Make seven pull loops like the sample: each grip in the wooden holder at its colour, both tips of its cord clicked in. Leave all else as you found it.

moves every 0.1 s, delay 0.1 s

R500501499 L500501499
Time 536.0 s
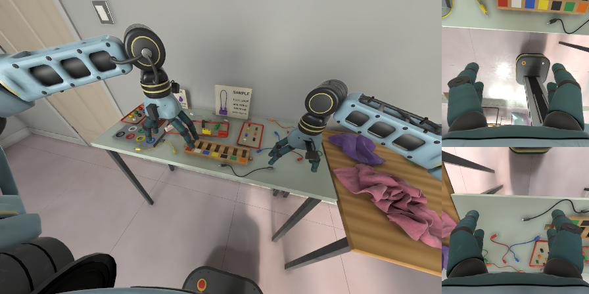C545 R560595328500600500403500523112t519434631i519566631m481566631r481434631e608549270 L465572332500600500597500477112t519566631i519434631m481434631r481566631e400529295

R499501499500501501500
R497503499501503503500
R493506500502508507500e503512498
R488510501503514512500e506521495 L500500499e500500500
R484512503503521518500e508531491
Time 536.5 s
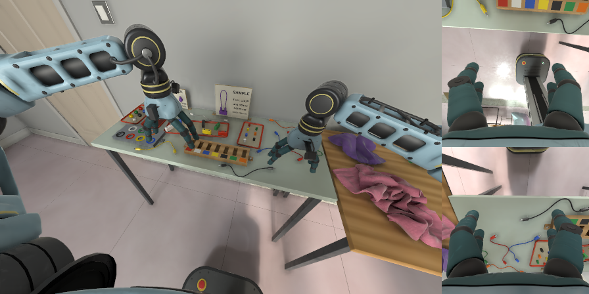C545 R559595328498600501403498526112t519434631i519566631m481566631r481434631e609550269 L465572332500600500597500477112t519566631i519434631m481434631r481566631e400529295

R482513504503529524500e511537485
R484512505502537529500e513542479
R490509507500544533500e514545472
R499506509498550535500e514547465
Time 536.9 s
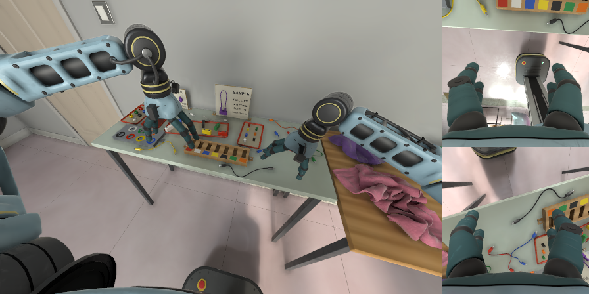C545 R553599329475597508418475551112t519434631i519566631m481566631r481434631e612561265 L466571331500600500598500478112t519566631i519434631m481434631r481566631e400529293

R510503510496555537500e514546457
R523501510494558538500e514543450
R535499509493559538500e513536445
R545497507492558537500e511529443
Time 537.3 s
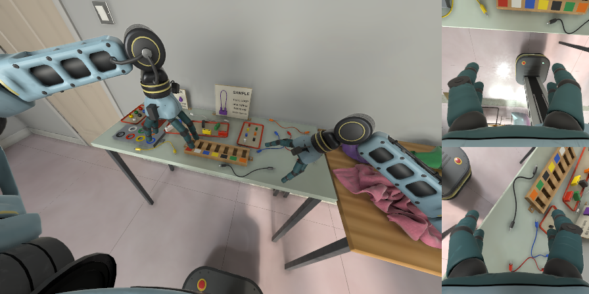C545 R554600333449581528476455586112t519434631i519566631m481566631r481434631e617576253 L466571331500600500598500478112t519566631i519434631m481434631r481566631e400529293

R552494504492556536500e510520442
R555492500493552533500e509512444
R553490497495546530500e508504448
R548488494497540527500e506498454
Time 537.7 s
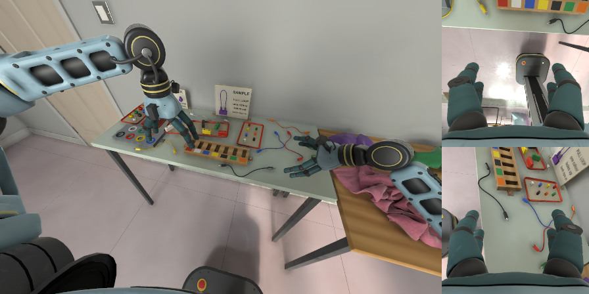C545 R569598336447563557550469581112t519434631i519566631m481566631r481434631e619584235 L465571332500600500597500477112t519566631i519434631m481434631r481566631e400529295

R541487493498533523500e505494461
R533487493499527520500
R525489494500521515500
R517491495500515511500
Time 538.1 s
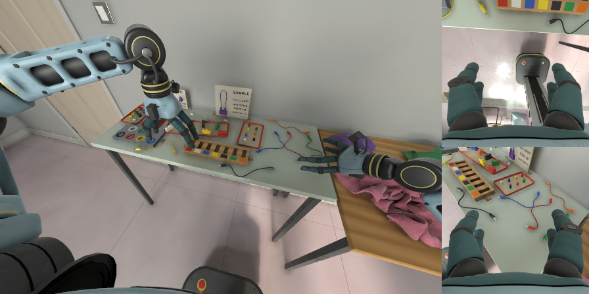C545 R584593335457551574584491554112t519434631i519566631m481566631r481434631e622583221 L466571331500600500598500478112t519566631i519434631m481434631r481566631e400529293

R510494496500509507500
hold
hold
hold
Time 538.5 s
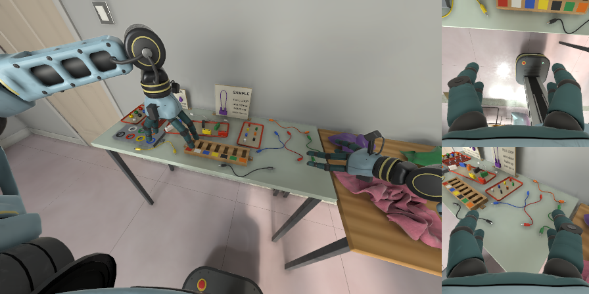C545 R589590334463547580591500542112t519434631i519566631m481566631r481434631e623581216 L466571331500600500598500478112t519566631i519434631m481434631r481566631e400529293

hold
hold
hold
R499501498
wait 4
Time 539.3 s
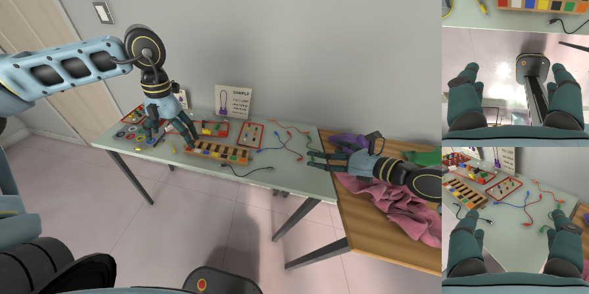C545 R589590333463547580591500542112t519434631i519566631m481566631r481434631e623581216 L466571331500600500598500478112t519566631i519434631m481434631r481566631e400529293

L498503503500496500500t500488500i500512500m500512500r500488500
L496505507500492500500
L494507514500485500500t500489500i500511500m500511500r500489500
L493509519500481500500t500489499i500510499m500510499r500490499
L492510522501477500500t500489500i500511500m500511500r500489500
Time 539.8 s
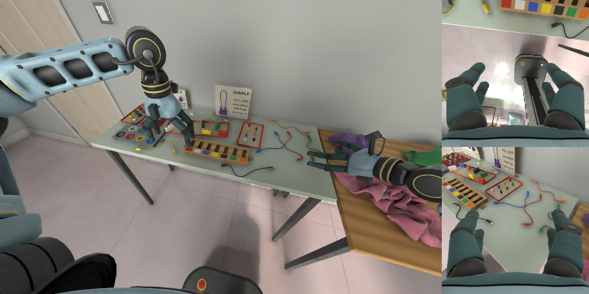C545 R589590333463547580591500542112t519434631i519566631m481566631r481434631e623581216 L465572332500600500599500483095t519555631i519444632m481444632r481556631e401529293

L491512522501476500500t500489500i500511500m500511500r500489500
L490512522501476500500t500488500i500512500m500512500r500488500
L490512522500476500500t500488500i500511500m500511500r500489500
L491511522500476500500t500488500i500511500m500511500r500489500
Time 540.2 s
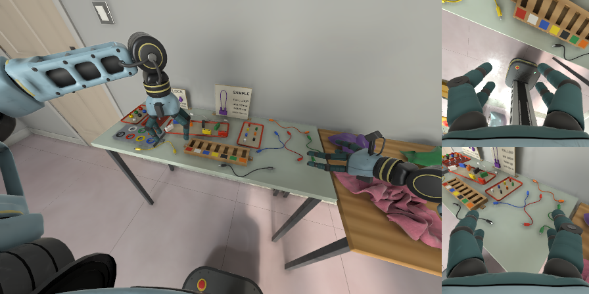C545 R589590333463547580591500542112t519434631i519566631m481566631r481434631e623581216 L462576340500600500599500512068t519541631i519457631m481457631r481543631e401530295

L491511522501476500500t500488500i500512500m500512500r500488500
L491511521501476500500t500488500i500512500m500512500r500488500e505499504
L491511521501476500500t500495500i500512500m500512500r500488500
L491511521501476500500t500495500i500506500m500506500r500494500
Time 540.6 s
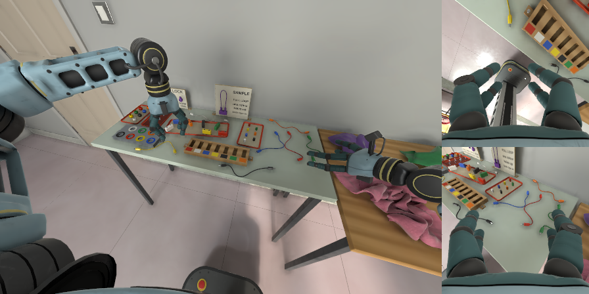C545 R589590333463547580591500542112t519434631i519566631m481566631r481434631e623581216 L459579348500600499592500538039t519526631i519470631m481470631r481530631e403531297

L492511521501475500500i500506500m500506500r500494500
L492511520501475500500t500494499i500507498m500507498r500493498
L492511520500476500500t500499500i500502500m500502500r500498500
L492511520500476500500i500501500m500501500r500499500
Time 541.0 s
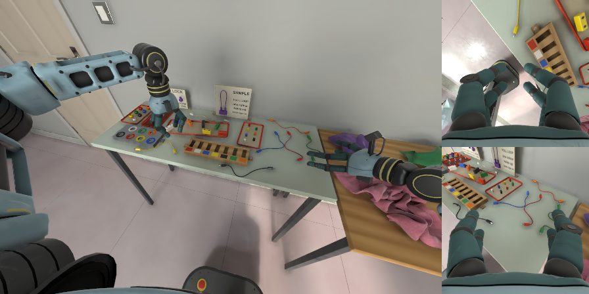C545 R589590333463547580591500542112t519434631i519566631m481566631r481434631e623581216 L456583355500600500578500563026t519520631i519479631m481479631r481521631e405531298

L492512520500476500500
L492512520501476501500
L492511519501476501500
L493511519501476500500
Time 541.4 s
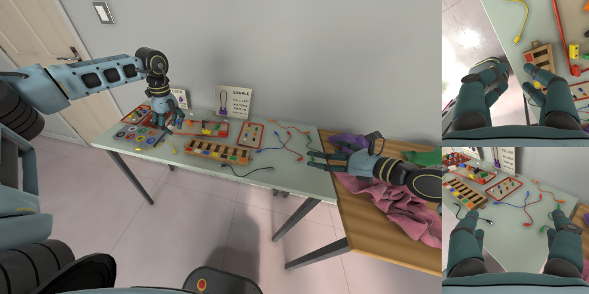C545 R589590333463547580591500542112t519434631i519566631m481566631r481434631e623581216 L454586362500600499558500582025t519521631i519480631m481480631r481520631e408532301

L493511519501476500500
L494511519501476500500
L494511519501476500500
L494511519501476500500
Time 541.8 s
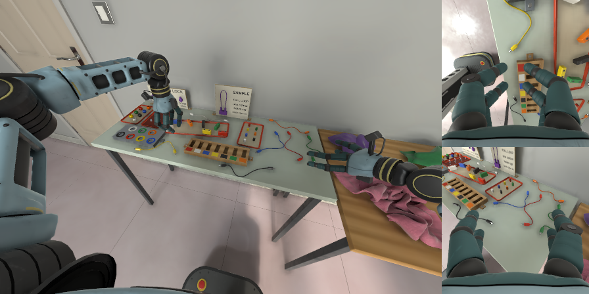C545 R589590333463547580591500542112t519434631i519566631m481566631r481434631e623581216 L452590369500600500533500594025t519521631i519480631m481480631r481520631e411534304

L494511518501476500500e514502508
L495510516500479500500
L496508512500484500500
L498505507501490500500
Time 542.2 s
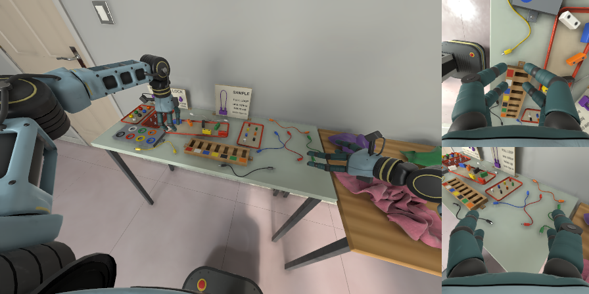C545 R589590333463547580591500542112t519434631i519566631m481566631r481434631e623581216 L450593375500600500507500600025t519521631i519480631m481480631r481520631e416535306

L499502503
hold
L499500499500500500500
hold
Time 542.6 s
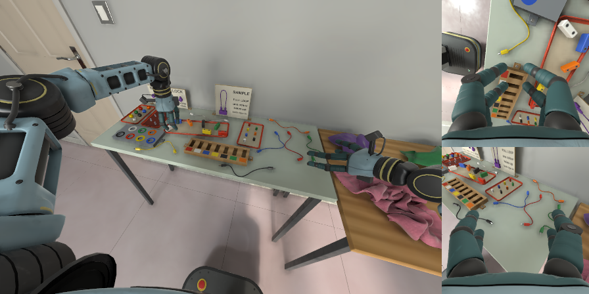C545 R589591334464547580591500541112t519434631i519566631m481566631r481434631e622581216 L449595379500600500499500600025t519521631i519480631m481480631r481520631e417536309

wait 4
L500501499
hold
hold
B503501500
B511505500
R500501500 B523511500
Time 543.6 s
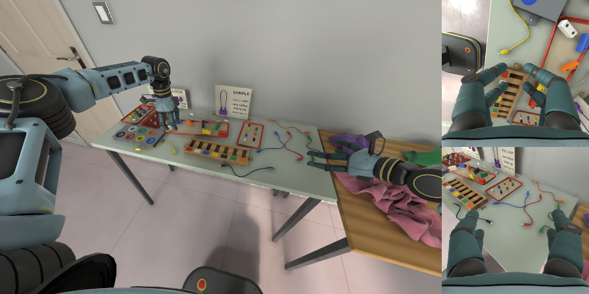C545 R589590334464547580591500541112t519434631i519566631m481566631r481434631e622582216 L449594379500600500499500600025t519521631i519480631m481480631r481520631e417536309

B535516500
L498503502 B544520500
B550523501
B553525501
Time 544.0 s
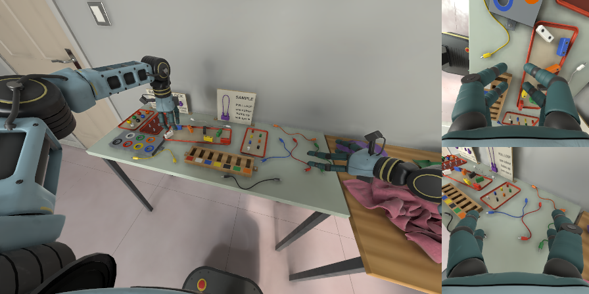C546 R588590337464547580591500541112t519434631i519566631m481566631r481434631e622581217 L449594382500600500499500600025t519521631i519480631m481480631r481520631e417536310

B552524500
B548522500
B541519500
B532515500
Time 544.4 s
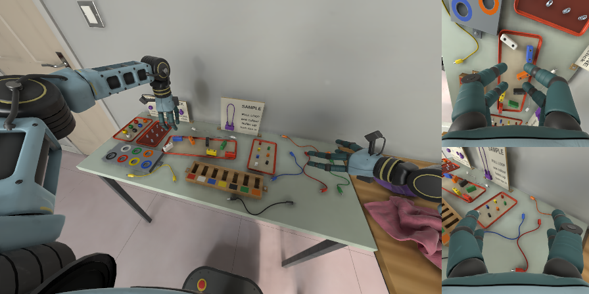C545 R589595334463547580591500542112t519434631i519566631m481566631r481434631e623586214 L449599378500600500499500600025t519521631i519480631m481480631r481520631e418540306

B520509500
hold
hold
hold
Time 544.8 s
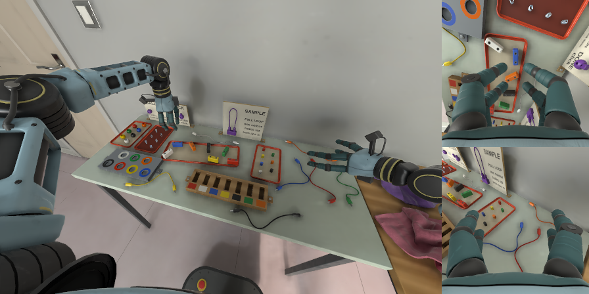C545 R588589332463547580591500542112t519434631i519566631m481566631r481434631e622580214 L449593375500600500499500600025t519521631i519480631m481480631r481520631e416534306

hold
hold
hold
hold
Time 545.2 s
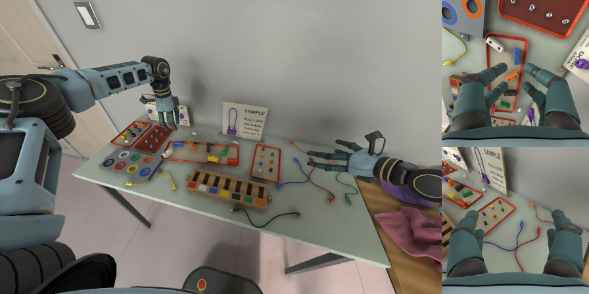C546 R587589332463547580591500541112t519434631i519566631m481566631r481434631e621580214 L448593376500600500499500600025t519521631i519480631m481480631r481520631e415534307

hold
hold
L500509500
L500518500
L500532501
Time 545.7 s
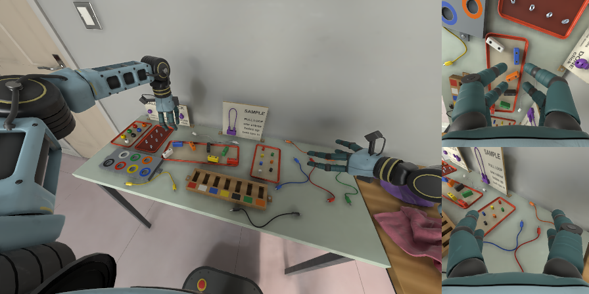C546 R587589332463547580591500541112t519434631i519566631m481566631r481434631e621580214 L448593376500600500499500600025t519521631i519480631m481480631r481520631e415534307

L500540501
L500540501
L500533501
L500521500
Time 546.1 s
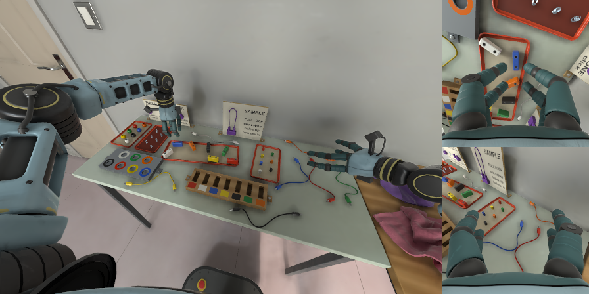C546 R587589332463547580591500541112t519434631i519566631m481566631r481434631e621580214 L448605377500600500499500600025t519521631i519480631m481480631r481520631e416539308

hold
hold
hold
hold
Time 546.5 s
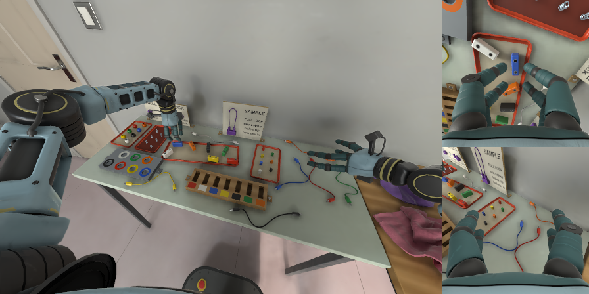C546 R587589332463547580591500541112t519434631i519566631m481566631r481434631e621580214 L448610377500600500499500600025t519521631i519480631m481480631r481520631e416541309

L499509499500499500500
L498517500
L497525500500498500500
L497527500
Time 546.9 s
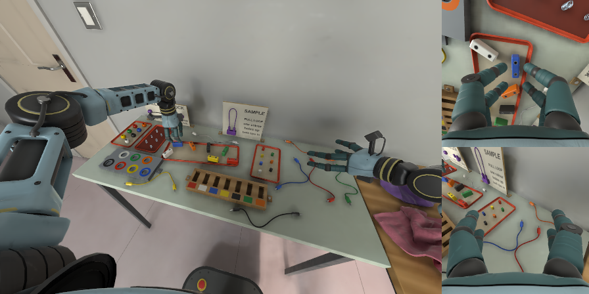C546 R587589332463547580591500541112t519434631i519566631m481566631r481434631e621580214 L448613377500600500498500600025t519521631i519480631m481480631r481520631e416542309

L498522499
L499517499
hold
L500505499
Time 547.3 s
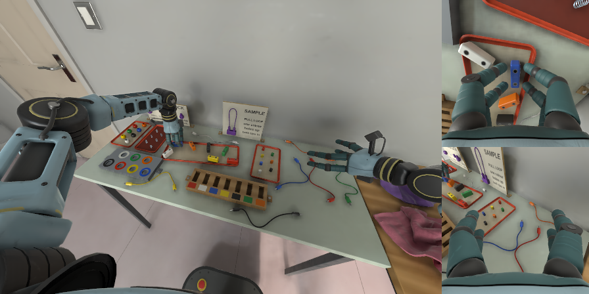C546 R587589332463547580591500541112t519434631i519566631m481566631r481434631e621580214 L447620377500600500497500600025t519521631i519480631m481480631r481520631e417545310

hold
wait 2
Lt500495500i500505500m500505500r500495500
hold
Lt500495500i500505500m500505500r500495500
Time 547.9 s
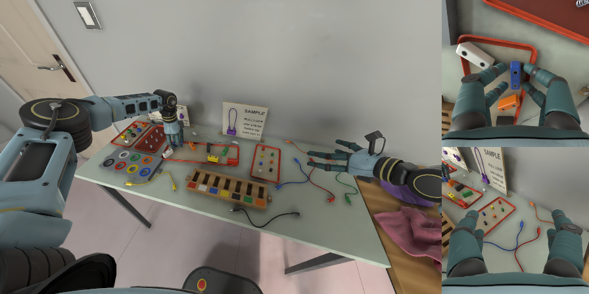C546 R587589332463547580591500541112t519434631i519566631m481566631r481434631e621580214 L447620377500600500497500600023t519520631i519480631m481480631r481520631e417546310

Lt500495500i500505500m500505500r500495500
Lt500495500i500505500m500505500r500495500
Lt500499500i500501500m500501500r500499500
Lt500496498i500507497m500507497r500493497
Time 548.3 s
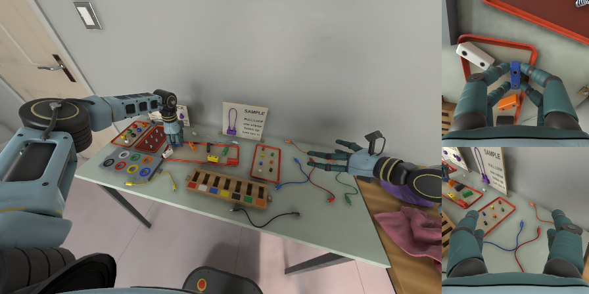C546 R587589332463547580591500541112t519434631i519566631m481566631r481434631e621580214 L447620377500600500497500600013t519514632i519485632m481485632r481515632e417546310

Lt500492496i500514494m500513494r500487494
Lt500489495i500517492m500517492r500483492
Lm500516493r500484493
L500497499
L500490499
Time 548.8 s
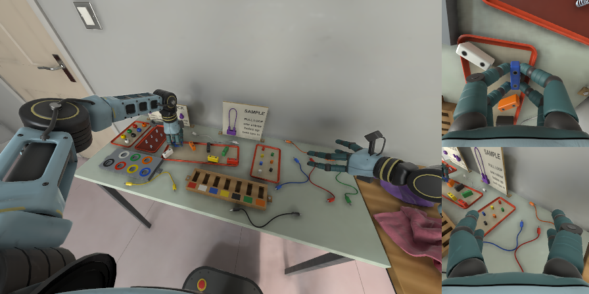C546 R587589332463547580591500541112t519434631i519566631m481566631r481434631e621580214 L447620377500600500497500600011t519513631i519486631m481487631r481513631e417546310

L500480498500502500500
L502470496500506500500
L505467494500512500500
L509470491500518500500
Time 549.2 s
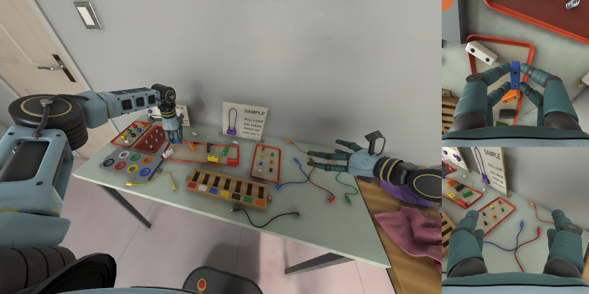C546 R587589332463547580591500541112t519434631i519566631m481566631r481434631e621580214 L448614377500600500501500600011t519513631i519486631m481487631r481513631e416543309

L512477488500522500500
L515485484500524500500e496488496
L516491482500525500500
L518495479499525500500
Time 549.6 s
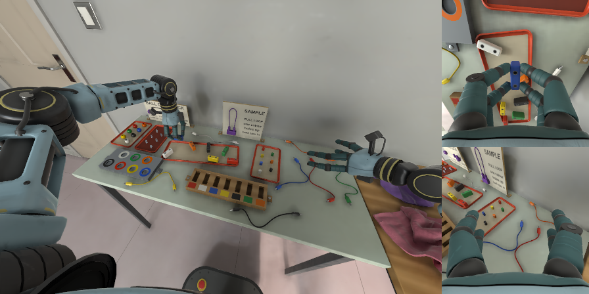C546 R587589332463547580591500541112t519434631i519566631m481566631r481434631e621580214 L452606373500600500525500597011t519513631i519486631m481487631r481513631e414539308

L519498478499525500500
L520499478500525500500
L521500478500525500500
L521501477500524500500
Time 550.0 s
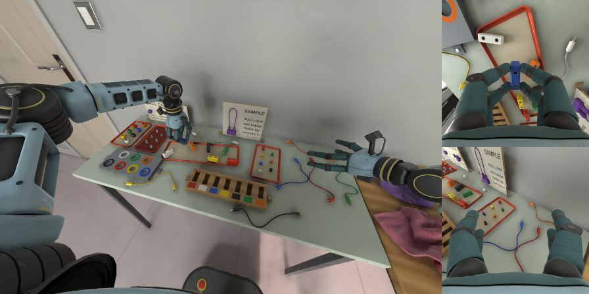C546 R587589332463547580591500541112t519434631i519566631m481566631r481434631e621580214 L458605366500600500551500586011t519513631i519486631m481487631r481513631e412537306

L521501477499524500500
L521501477499524499500
L522501477500525499500
L522501476500525499500
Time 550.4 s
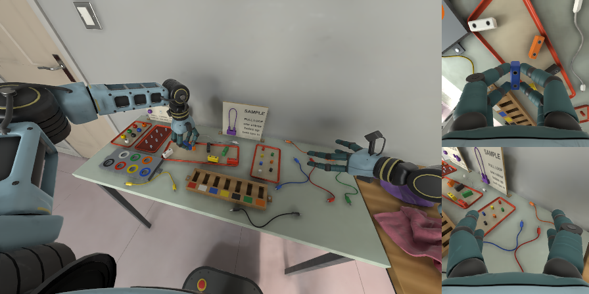C546 R587589332463547580591500541112t519434631i519566631m481566631r481434631e621580214 L465605359500600500573500568011t519513631i519486631m481487631r481513631e412537306

L522501476500525500500
L522500475500524500500
L522500476500524500500
L522500475500524500500e506496502
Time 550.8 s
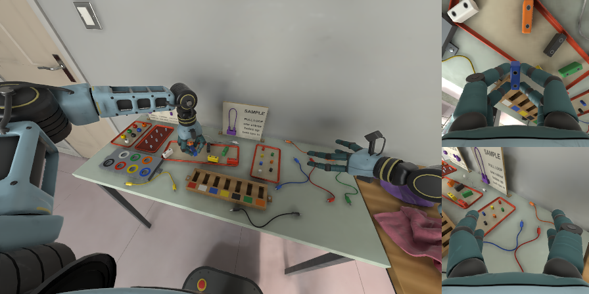C546 R587589332463547580591500541112t519434631i519566631m481566631r481434631e621580214 L472605352500600500588500548011t519513631i519486631m481487631r481513631e412536306

L522501475499525500500e507495502
L523501475499525500500
L523501475499525500500
L523501474500524499500
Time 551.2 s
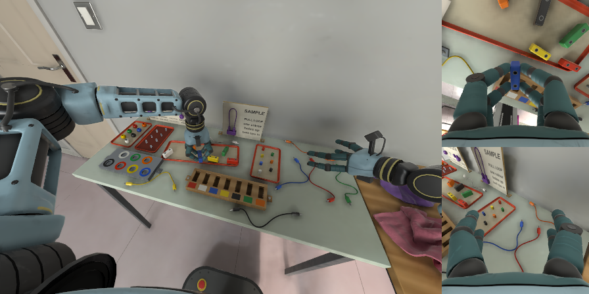C546 R587589332463547580591500541112t519434631i519566631m481566631r481434631e621580214 L480605343500600500598500518011t519513631i519486631m481487631r481513631e414535307

L522502473500524499500
L523502473500524499500
L524506472500523500500
L525512470500521500500
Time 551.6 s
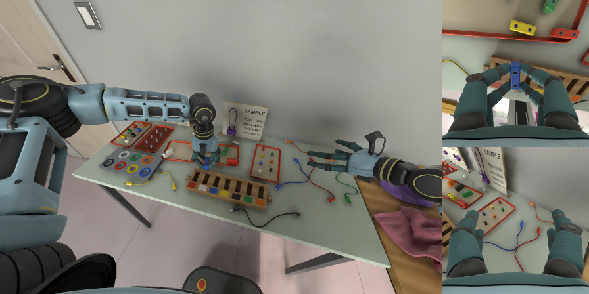C546 R587589332463547580591500541112t519434631i519566631m481566631r481434631e621580214 L488606335500600500600500491011t519513631i519486631m481487631r481513631e417535308

L522518472500516500500
L516520478499510500500
L509516486
L504510493
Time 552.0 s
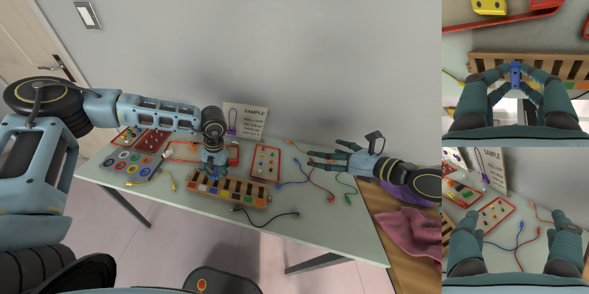C546 R587589332463547580591500541112t519434631i519566631m481566631r481434631e620580214 L495611327499600500596501474011t519513631i519486631m481487631r481513631e422536310

L501505496500500499500
L500502498
hold
hold
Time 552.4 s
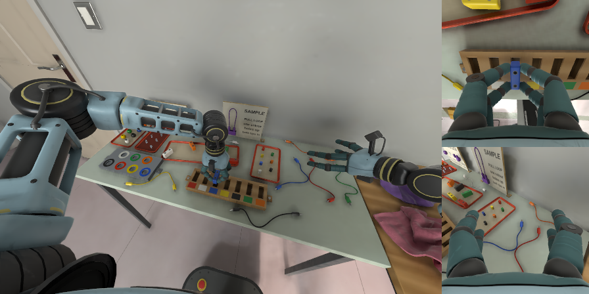C546 R587589332463547580591500541112t519434631i519566631m481566631r481434631e621580214 L495613325500600500596500473011t519513631i519486631m481487631r481513631e423537311

L500505499
L501510498499501501500
L501514498
L500515498
L500514498e505503502
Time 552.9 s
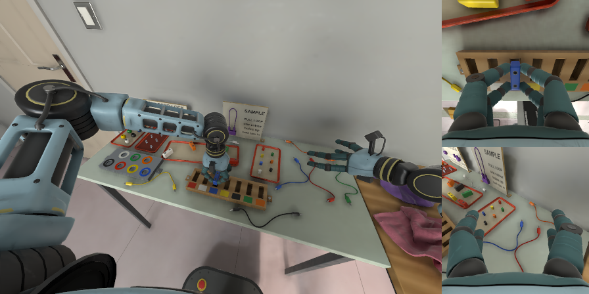C546 R587589332463547580591500541112t519434631i519566631m481566631r481434631e621580214 L496615325499600499596500472011t519513631i519486631m481487631r481513631e424538311

L499511499
L500509499
hold
hold
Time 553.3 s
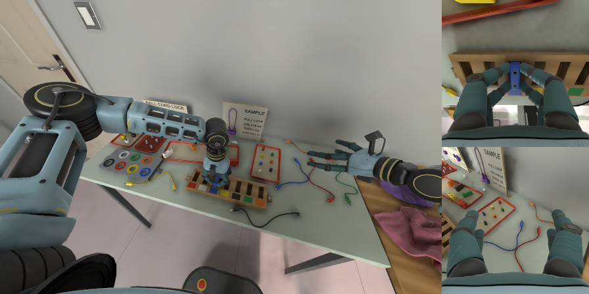C546 R587589332463547580591500541112t519434631i519566631m481566631r481434631e621580214 L496618325499600499596500472011t519513630i519486631m481486631r481513631e425539312

hold
L500503499500500500500t500494498i500512496m500512495r500489496
Lt500498500i500504499m500504499r500496499
Lt500501500i500499500m500499500r500501500
Lt500503500i500497500m500497500r500503500
Lt500505500i500495500m500495500r500505500
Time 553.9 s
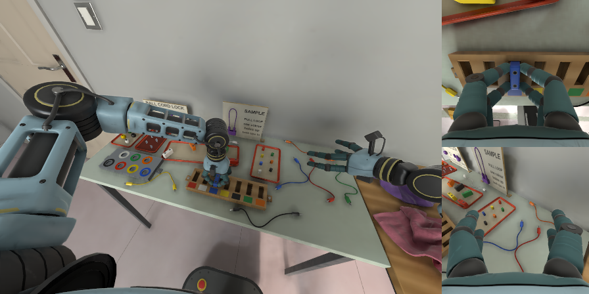C545 R587590333463547580591500542112t519434631i519566631m481566631r481434631e621581216 L496620326499600499596501473012t519513631i519485631m481485631r481514631e425540312

Lt500507500i500494500m500494500r500506500
Lt500507500i500493500m500494500r500507500
Lt500507501i500493501m500494501r500507501
L499502500t500506501i500494501r500506501
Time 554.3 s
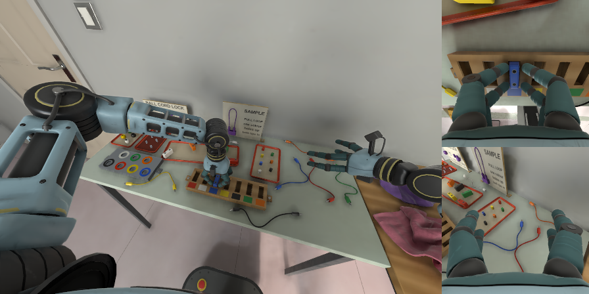C546 R587589332463547580591500541112t519434631i519566631m481566631r481434631e620580214 L496619325499600499596500472021t519519630i519481630m481481630r481518630e425539312

L499497500i500496501r500504501
L498491501t500498500i500504499m500505499r500496499
L497480508500498500500t500492498i500512497m500512496r500488497
L494472518500495500500t500488497i500518495m500517494r500482494
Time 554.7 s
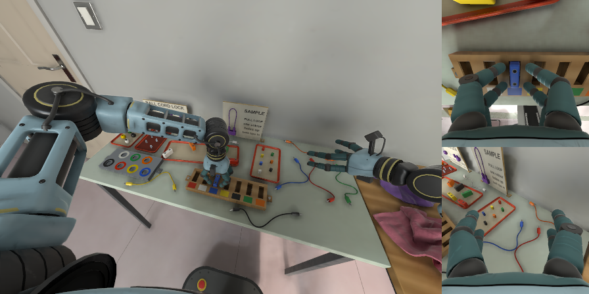C546 R587589332463547580591500541112t519434631i519566631m481566631r481434631e620580214 L496618325499600499596500472030t519523631i519477631m481478631r481522631e425538312

L491473533500492500500t500502501i500498501m500497501r500502501
L489480545501491500500t500505502
L487489552501490500500
L486495555501490500500
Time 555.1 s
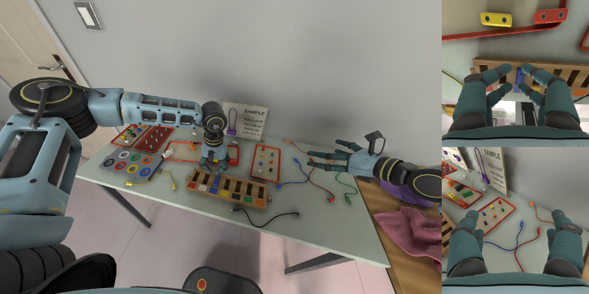C546 R587589332463547580591500541112t519434631i519566631m481566631r481434631e621580214 L494609334499600499598500479018t519519630i519484630m481485630r481515630e424536311

L486498556501490500500
L486500557501490500500
L486502557501490500500r500501500e520508506
L486503556501490500500e524509506
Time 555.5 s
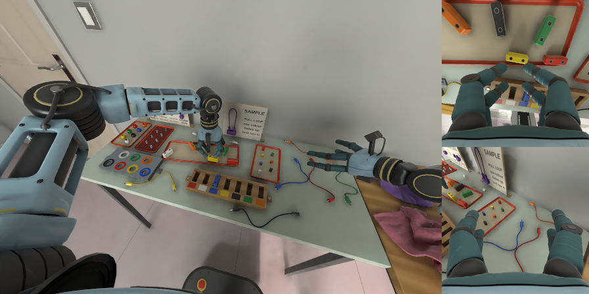C546 R587589332464547580591500541112t519434631i519566631m481566631r481434631e621580214 L489608353500600499600500490025t519520631i519480631m481480631r481520631e427539312

L487506547502491500500
L490507536502493500500
L494506522
hold
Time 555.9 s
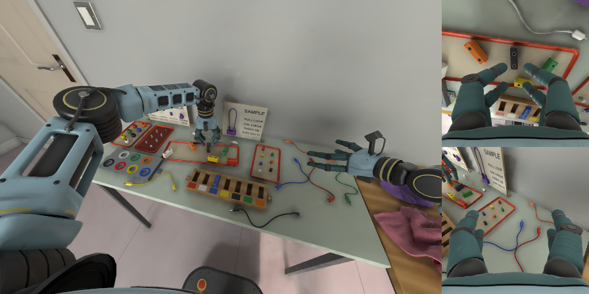C546 R587589332464547580591500541112t519434631i519566631m481566631r481434631e620580214 L485609369500600499600500501025t519520631i519479631m481480631r481520631e434542314

L499502503501499500500
hold
hold
L500509500
